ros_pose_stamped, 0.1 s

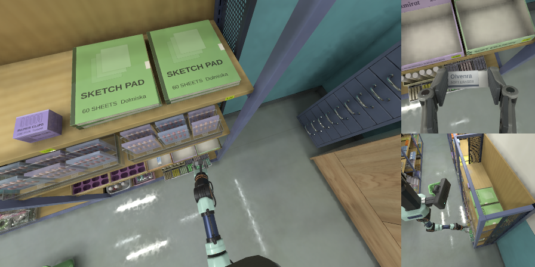R 381 -55 519, 68 -15 -72, -21 -98 0, 54. Base. Camera 253 -18 1355, 34 -12 -93, -32 -95 0
pose: {position: {x: 0.3811, y: -0.0551, z: 0.5195}, orientation: {x: 0.922, y: -0.098, z: 0.372, w: 0.041}}
gripper: {position: 0.0540}
base: {forward: 0.0000, left: 0.0000, turn_left: 0.000}

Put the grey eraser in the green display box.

pose: {position: {x: 0.3809, y: -0.0546, z: 0.5195}, orientation: {x: 0.923, y: -0.097, z: 0.371, w: 0.040}}
gripper: {position: 0.0446}
base: {forward: -0.0009, left: -0.0495, turn_left: 0.000}
